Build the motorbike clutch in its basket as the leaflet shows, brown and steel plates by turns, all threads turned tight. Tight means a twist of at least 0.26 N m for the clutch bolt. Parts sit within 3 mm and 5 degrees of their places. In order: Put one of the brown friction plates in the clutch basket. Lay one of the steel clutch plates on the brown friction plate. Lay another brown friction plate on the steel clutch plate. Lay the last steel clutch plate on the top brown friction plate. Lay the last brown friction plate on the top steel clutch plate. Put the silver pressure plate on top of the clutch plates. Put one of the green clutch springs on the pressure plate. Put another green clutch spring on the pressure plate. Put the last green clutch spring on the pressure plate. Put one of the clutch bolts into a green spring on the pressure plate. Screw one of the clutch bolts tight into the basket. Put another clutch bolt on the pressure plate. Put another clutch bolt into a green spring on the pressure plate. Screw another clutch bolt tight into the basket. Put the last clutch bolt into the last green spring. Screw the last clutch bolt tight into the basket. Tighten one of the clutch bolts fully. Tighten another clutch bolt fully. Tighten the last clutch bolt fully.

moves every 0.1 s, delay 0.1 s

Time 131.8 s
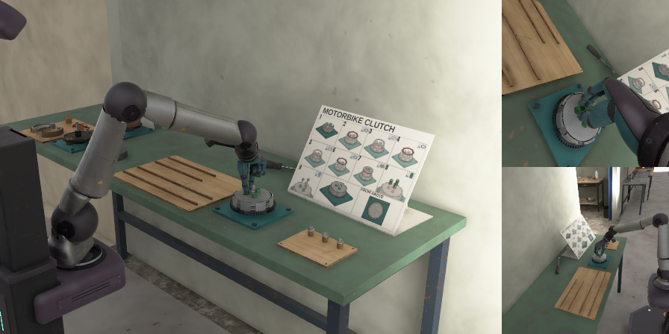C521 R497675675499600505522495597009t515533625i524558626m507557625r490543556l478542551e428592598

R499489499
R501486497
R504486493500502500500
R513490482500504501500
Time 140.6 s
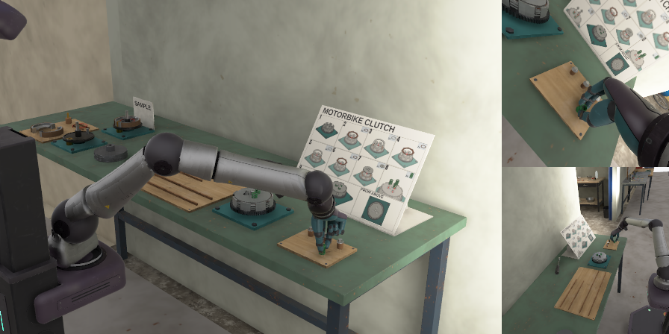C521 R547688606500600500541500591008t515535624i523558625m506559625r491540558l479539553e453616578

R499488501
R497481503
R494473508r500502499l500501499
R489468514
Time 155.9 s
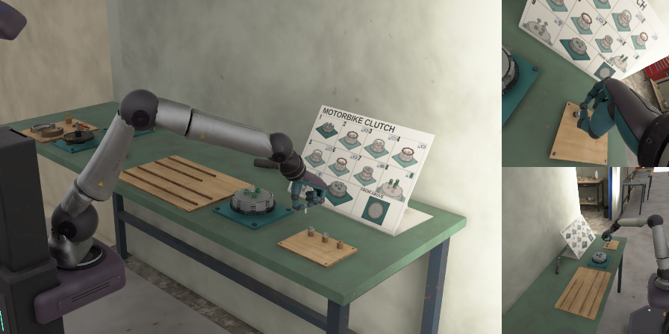C521 R536676637501600500579500561005t518532606i518560608m506544567r490542559l478541553e436597599

R443496555500482500500
R443496555500482501500
R444496554500483501500
R445497553500483501500
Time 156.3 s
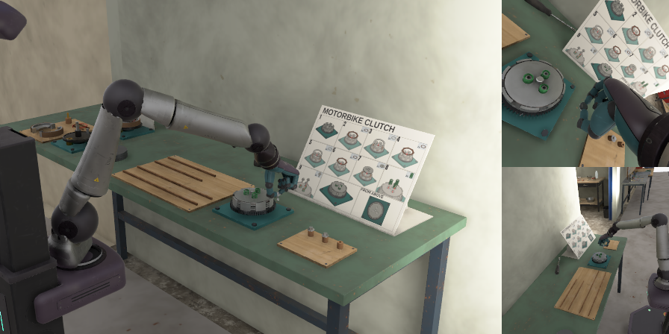C521 R518674655501600500565500576005t518532606i518560608m506544567r490542559l478541553e427591602

R450499548501485500500
R457501541501487500500
R467505530501491501500
R478508520500495501500
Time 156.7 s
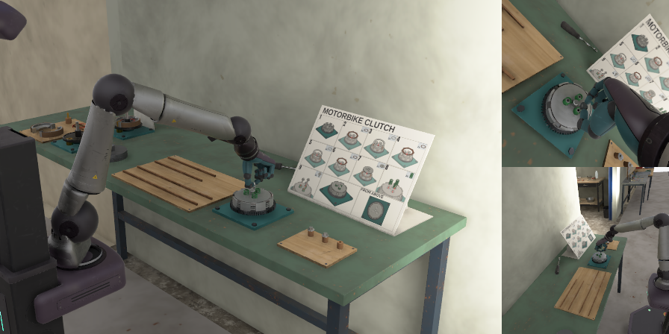C521 R502674670501600500552500585005t518532606i518560608m506544567r490542559l478541553e420589604

R487509512
R493508507
hold
R499503501
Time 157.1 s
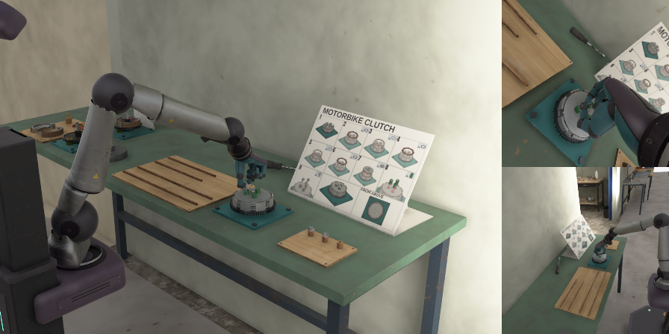C521 R497676674500600500549500587005t518532606i518560608m506544567r490542559l478541553e419588605

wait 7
R500501500
R500502500
hold
R500502500
hold
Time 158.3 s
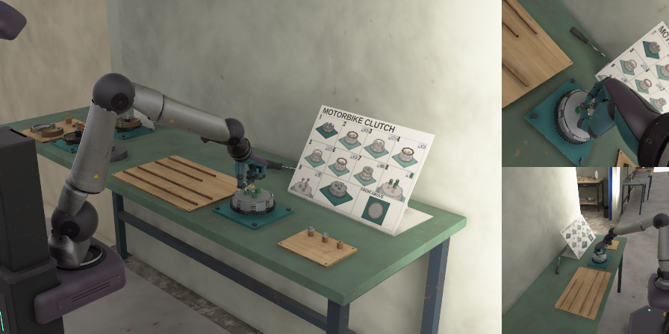C521 R497677675500600500550500587005t518532606i518560608m506544567r490542559l478541553e420588605

hold
hold
R499503499
hold
Rt499502498
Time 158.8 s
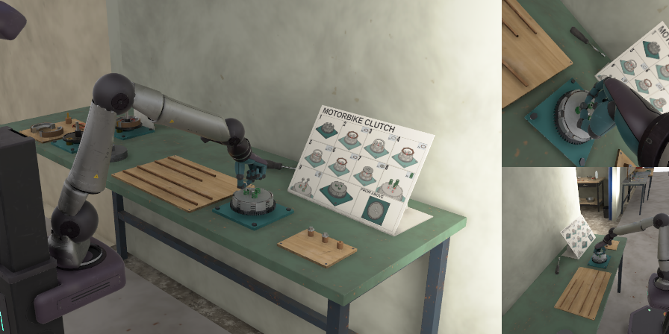C521 R497677675500600500550500587005t518532606i518560607m506544567r490542559l478541553e420588605

R500503499
hold
hold
R500504499
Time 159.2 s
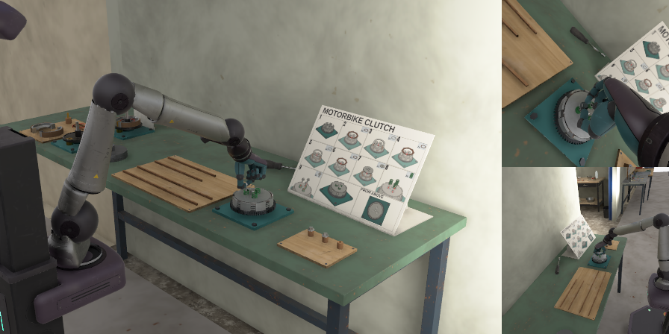C521 R497677675500600500550500587005t518533606i518560607m506544567r490542559l478541553e420588605

hold
hold
R499501500
R499498500
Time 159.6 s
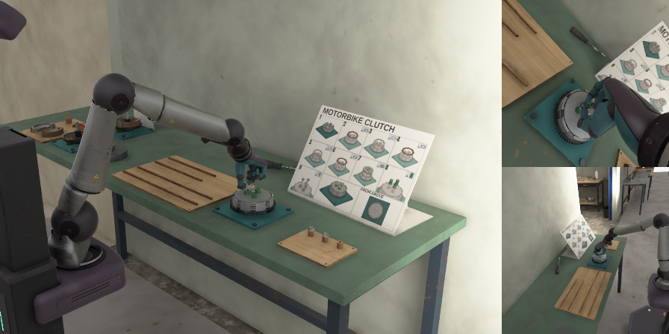C521 R498677675500600500550500587005t518533605i518560607m506544567r490542559l478541553e420588605

hold
hold
hold
R500500499
